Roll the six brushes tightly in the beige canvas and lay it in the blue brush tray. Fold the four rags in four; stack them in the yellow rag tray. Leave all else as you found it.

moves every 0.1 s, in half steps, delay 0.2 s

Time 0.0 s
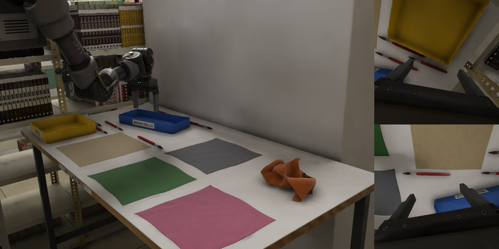C517 R455594619500600500423500564110e421555551 L363593684500600500423500564110e308499681

hold
B504500497
B514500491
B529500481
B542499473
R509508505 L511506507 B553498465
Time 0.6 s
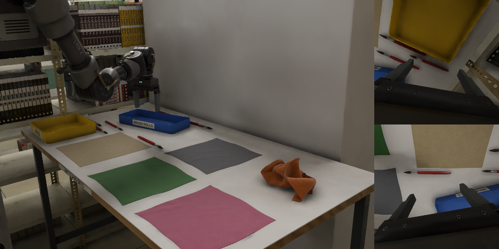C517 R457594619501600500424500565110e423555552 L367592686501600501424500565110e311499683

B560498461
B563498461
R500498497 L500498497 B562498461
B557498463
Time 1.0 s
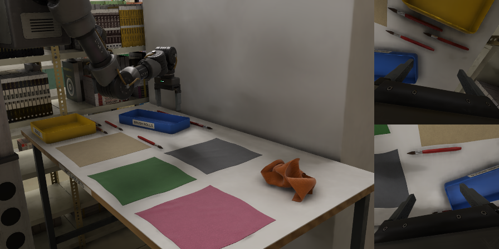C517 R482595624500600500431500572110e437555559 L398593700500600500431500572110e338499700

B548498469
B537499477
B522499486
R492494499 L490496497
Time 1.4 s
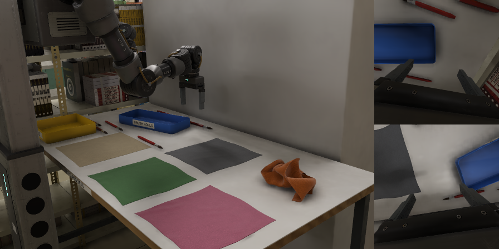C517 R506595626500600500439500579110e456555566 L430593710500600500439500579110e372499716

hold
R490494497
hold
R506504501
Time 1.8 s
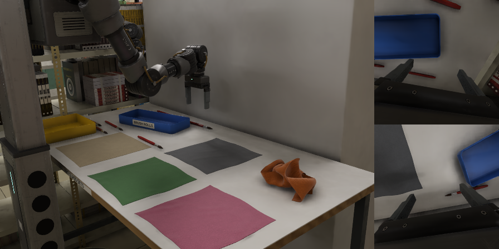C517 R508594626500600500440500580110e460555568 L434593711500600500440500580110e380499720

hold
hold
hold
B500500500
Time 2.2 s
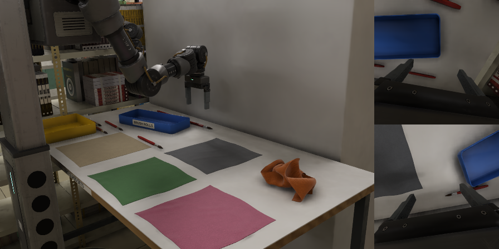C517 R509595626500600500440500580110e460555568 L435593711500600500440500580110e380499720

hold
Re500510503 Le498504501
Re501516504 Le498508504
hold
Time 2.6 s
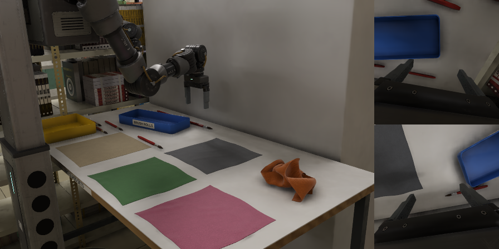C517 R508594626500600500440500580110e460555568 L434593711500600500440500580110e380499720

hold
hold
hold
hold
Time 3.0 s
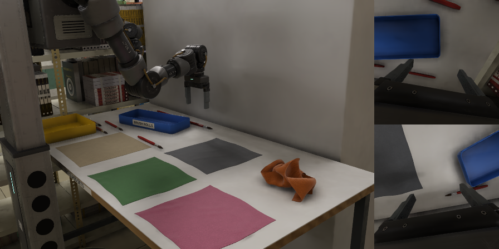C517 R508594626500600500440500580110e460557568 L434593711500600500440500580110e380500720

hold
R507494522501492502484 L511500501500508500493
R511486547504484502460 L520498502500518500482
R520476575508476504460 L532496505502528499500
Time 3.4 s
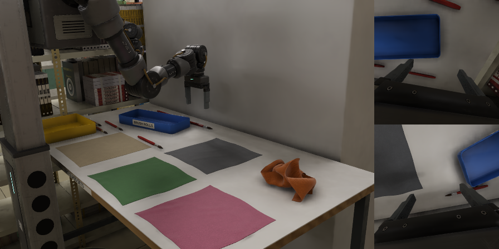C517 R509594626500600500440500580110e460557568 L434593711500600500440500580110e380500720

R523476588509472505460 L539496508502536499485
R521476585511468504465 L542496508502538499500
R514480570510464503477 L542496505502538499489
R508484547510464500500 L542494505502538499500
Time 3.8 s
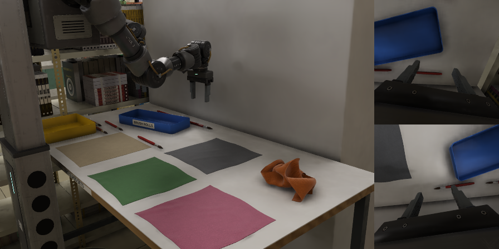C517 R512590641496600504427495569063e465550578 L441592712501600501457500590081e384499719

R504490528510464497500 L541492504502538499489
R503496513509464495500 L539492505502538499500
R503496510508464494495 L538492506503538498490
R501496512506464495500 L538492506503538498500
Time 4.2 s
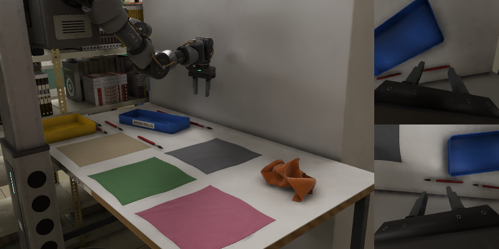C517 R514588649495599510413491548047e468543585 L449591713502600501482499598059e392497716

R500496513508464497500 L533494507503538500500
R500496513508464497500 L531494504503538500500
R499496511508464497496 L526494505503538500494
R500498510508464497500 L524494504504538499500
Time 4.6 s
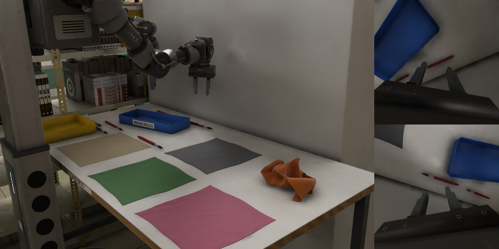C517 R514587652495599513403492525042e468542586 L456590714503600502508498600049e398495713

R499496511509464495500 L522492503503538498500
R499496511509464495500 L522494503504538499500
R499496511506464495495 L521492504503538500494
R499498511506464495500 L522492503503538500500
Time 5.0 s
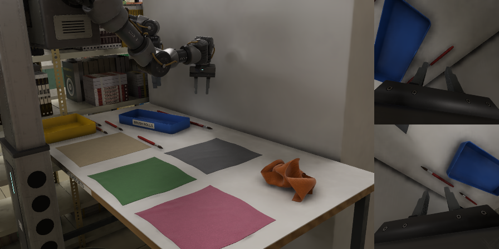C517 R514587654494598517400494500038e469541587 L461589715504600503534495594043e403494711

R500498510508464497500 L520492502503538500497
R499498508508464497500 L520492502504538499500
R497496510508464497496 L520492502503538498497e518480494
R497496510509464495500e519488505 L521490504503538498500e517482492
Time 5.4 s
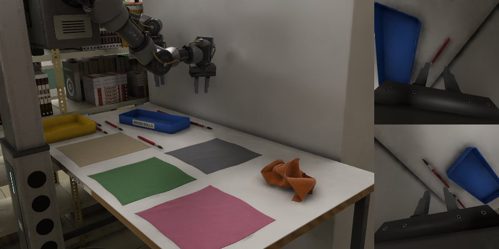C517 R514586656492598520403498475033e470539587 L465587716505600504557494582034e407492709

R499496511509464495500e521486504 L520492502503536500500
R501498507506472498500e517486502 L517494502503530500500
R501498504503480498500 L513496500502522499500
R501500502502488499500
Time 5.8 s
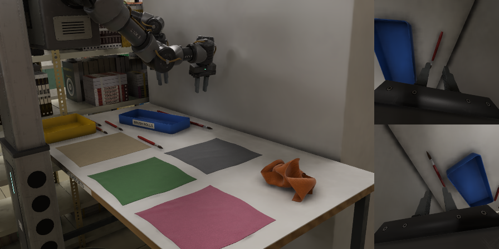C517 R514585658490597524412503452029e473537588 L469586716506600505576492565031e410489707

L500498500500504500500
hold
hold
hold
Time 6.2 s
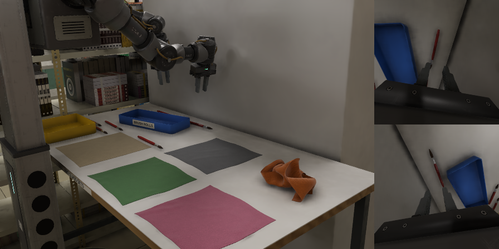C517 R514585659489596524416504446029e475535589 L470585716507600505580491559031e411488706

Re506498498
Re523486497
Re538474496
Re545468493
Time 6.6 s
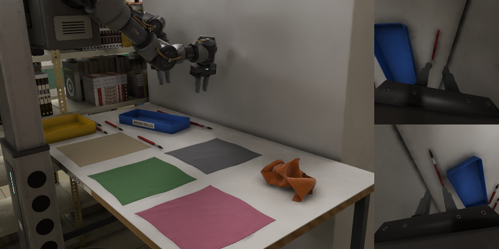C517 R514586659489596524416504446029e475535589 L470585716507600505580491559031e411488706

Re546462494
Re546460494
Re544458494
R497498500e539458498
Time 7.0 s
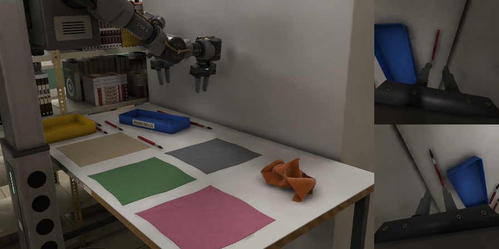C517 R514586659489597524416504446029e483530588 L470585716507600505580491559031e411488706

Re534456499
Re528458501
Re524460502
Re520464502
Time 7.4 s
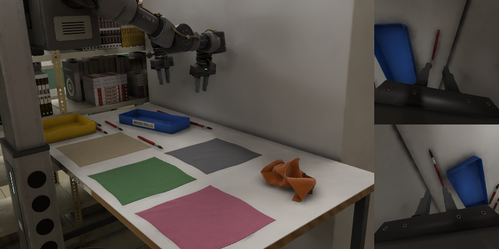C517 R514585659489597524416504446029e491521587 L470585717507600505580491559031e411488706

Re516466505
Re514468505
Re511470507
Re509470505
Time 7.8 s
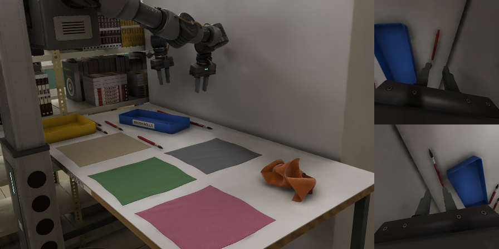C517 R514585659489596524416504446029e494514588 L470585716507600505580491559031e411488706

R500500500e508472504
Re510474503
Re510476500
Re510474500
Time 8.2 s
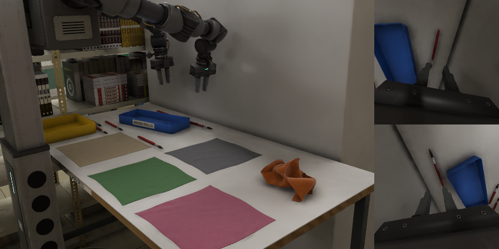C517 R514586659489596524416504446029e497509589 L470585716507600505580491559031e411488706

Re509476498
R499498498500500500500e512476496
R499500498e512478496
hold
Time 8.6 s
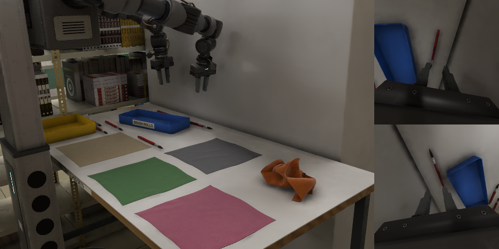C517 R514585659489596524416504446029e498504589 L470585717507600505580491559031e411488706

hold
hold
R500500500 L500502500
R500510500e500510500 L499510498e500510500
R500524500e500526500 L499524498e500524500
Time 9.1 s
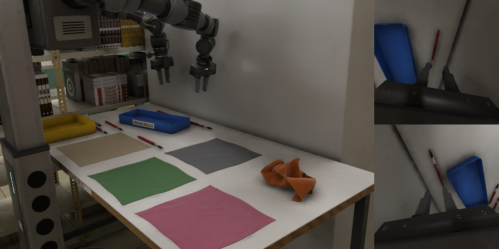C517 R514585659489596524416504446029e500501588 L470585716507600505580491559031e411488706

R500542500e498542501 L499542498e500540500
R500554500e497550502 L501554502e502552499
R500558500e495550504 L501556502e502554496
R500548500e497546502 L500548500e502548499
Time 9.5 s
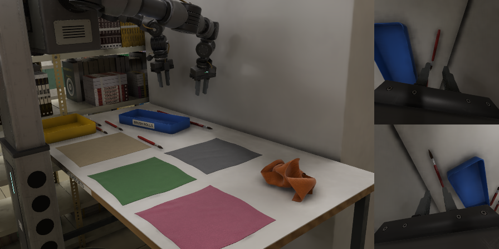C517 R514590659489596524416504446029e500505588 L470590716507600505580491559031e411492706

R500540500e500542500 L500540500e500540500
R500538500e502540499 L499538498e500540500
R500542500e502542499 L499540498e500542500
R500542500e500544500 L500542500e500544500
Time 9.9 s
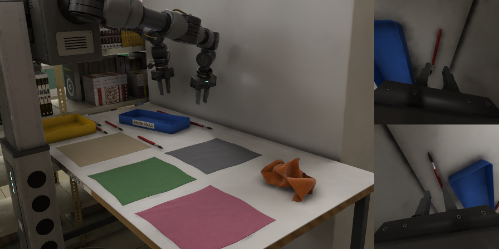C517 R514600659489596524416503446029e499515589 L470600716507600505580491559031e411502706

R500542500e500542500 L501542502e500542500
R500540500e502540499 L500540500e500540500
R500534500e505538496 L500534500e500536503
R499520498e505528496 L499520498e498524504
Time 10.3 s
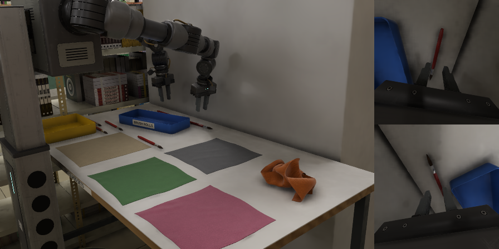C517 R514608659489596524416503446029e499523589 L470608716507600505580491559031e411510706

Re504514499
hold
R499500498
hold
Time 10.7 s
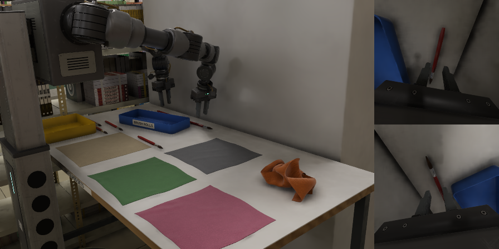C517 R514613659489596524416504446029e500529588 L470613716507600505580491559031e411515706

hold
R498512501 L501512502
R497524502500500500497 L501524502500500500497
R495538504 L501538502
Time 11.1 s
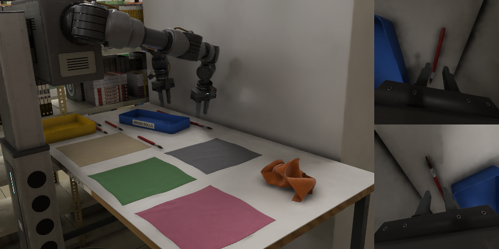C517 R514613659489596524416504446029e500529588 L470613716507600505580491559031e411515706

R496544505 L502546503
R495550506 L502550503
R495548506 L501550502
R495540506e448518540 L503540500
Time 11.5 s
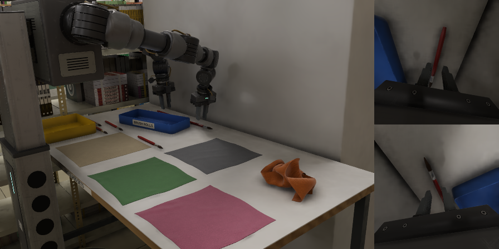C517 R513619659489596524416503446026e496532591 L470619717507600505580491559028e412520704

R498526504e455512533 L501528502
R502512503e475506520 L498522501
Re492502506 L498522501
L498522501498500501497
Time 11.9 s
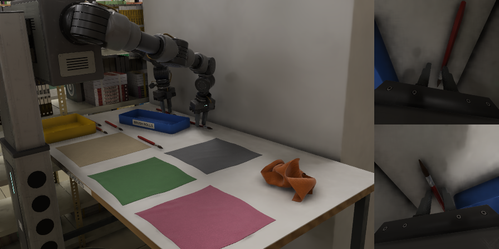C517 R512627660489596524416504446026e486536599 L471625717508600506580490559028e414525701

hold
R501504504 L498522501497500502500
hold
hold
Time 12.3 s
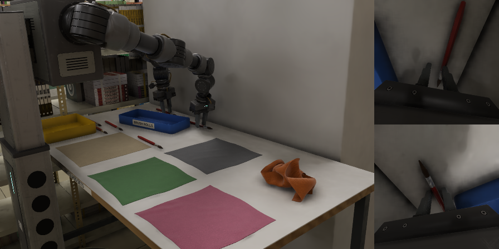C517 R512627660489596524416504446026e486536599 L471625717508599507580489559027e414525702

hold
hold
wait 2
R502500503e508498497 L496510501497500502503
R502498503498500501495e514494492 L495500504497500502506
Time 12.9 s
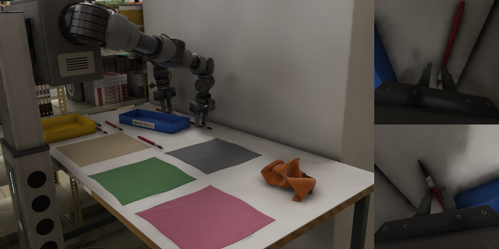C517 R512627660489596524416504446026e486536599 L471625717508599507580489559025e414525701

Re511494494 L495486514
R500498500500498500495 L494474525
R499498498502500499495 L491476535
R499498498500500500495 L491486540500500500503
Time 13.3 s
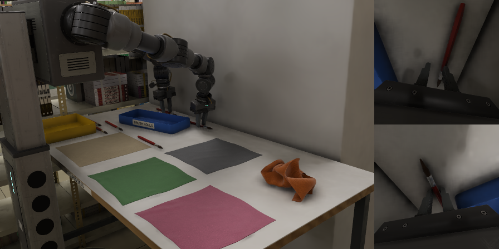C517 R513627661488597523416503446019e487535598 L471624719507600505580491559031e414524702

R500500500500500500495 L493498536
R500502503500500500495 L496500528
R502502499 L497502515
R499502498500500500496
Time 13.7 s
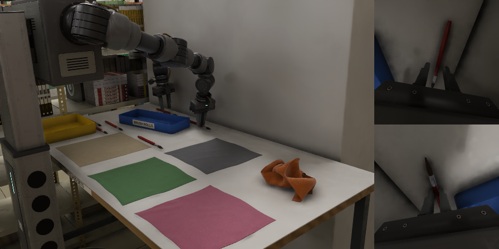C517 R512627661489596524416504446013e487535598 L469621726507600505580491559034e413523703

R500502497500500500504 L500500500
hold
hold
hold
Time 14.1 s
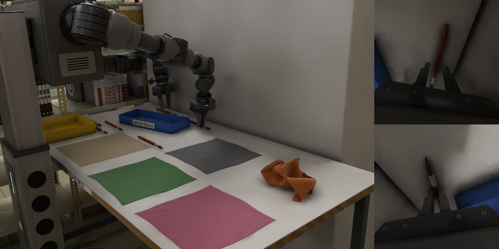C517 R512627661489596524416504446013e488535598 L469621727507600505580491559034e413523702

L500500500
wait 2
L501510502500500500495
L504522502
L504530502
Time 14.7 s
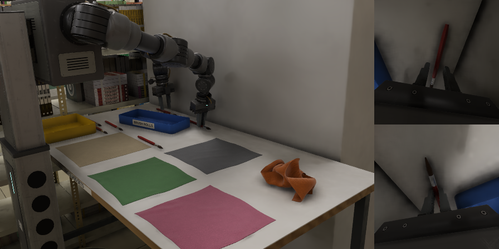C517 R512627661489597524416504446013e488535598 L469621727507600505580491559034e413523702

L504528502500500500495
L503520500
hold
hold
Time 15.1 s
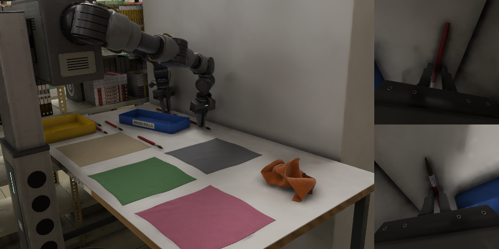C517 R512627661489596524416504446013e488535598 L469627728507600505580491559024e416527699

L500500500500500500495
hold
L500500500500500500495
L500500500
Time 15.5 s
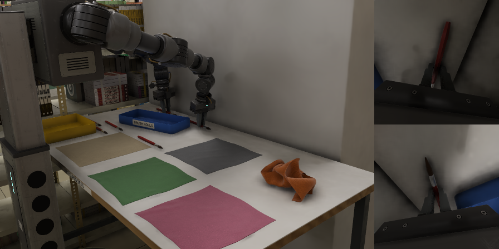C517 R512627661489597524416504446013e488535598 L469627728507600505580491559019e416528698

L500500500500500500496
hold
L500500500500500500496
L500500500500500500504
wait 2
R499484498 L500480500
R499464498 L499458496
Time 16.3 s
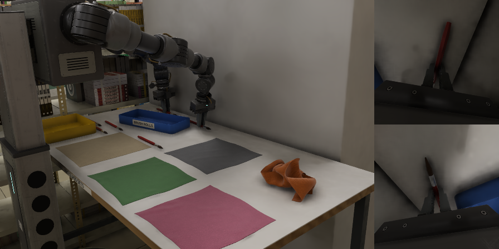C517 R512627661489597524416504446013e488535598 L469627728507600505580491559013e416528698

R498440497 L493434488
R488430491500498500500 L485428471
R472430481500496500500 L474432457e452438550
R458442472502492499500 L466446446e452448542
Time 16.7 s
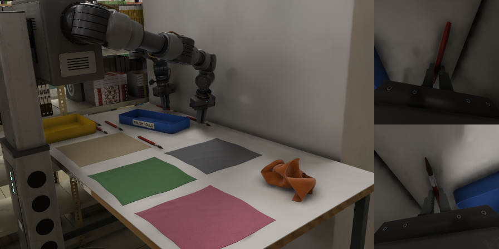C517 R512621660489597524416504446013e494532593 L469621727507600505580491559013e413522703

R460460471502492499500 L466464450
R470476478500494500500 L476476463
R483490488 L488490479
R492498496500498500500
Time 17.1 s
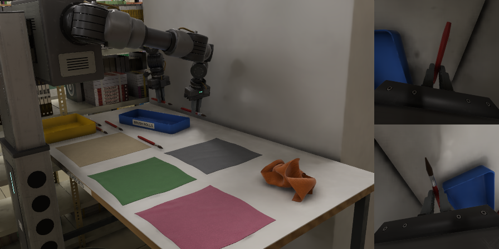C517 R506609656490596524418505443013e505529581 L463609718508600506580490559013e404512711

R498500501 L499500498
hold
hold
B496500500
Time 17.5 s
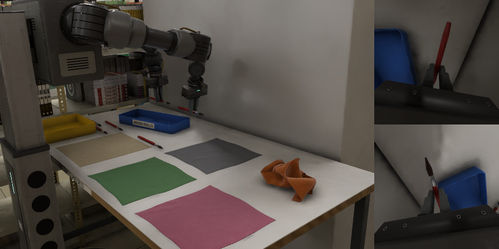C517 R504608655489597524419505442013e507529579 L462608716507600505580491559013e402511713

B484500500
B467500500
B454500499
B450500499
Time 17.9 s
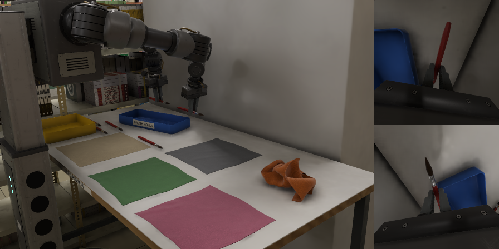C517 R503609654489597523419505442013e505529578 L461609714507600505580492559013e401511711

L488490491 B454500499
B466500500
B483500500
hold
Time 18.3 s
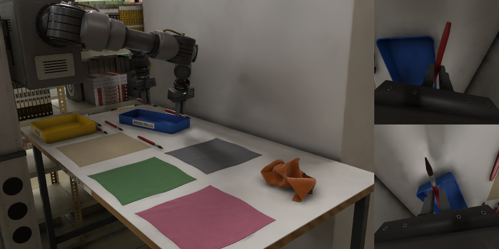C517 R486607641489597524419506442013e490529566 L444607702508600505580491559013e385511700

hold
hold
hold
hold
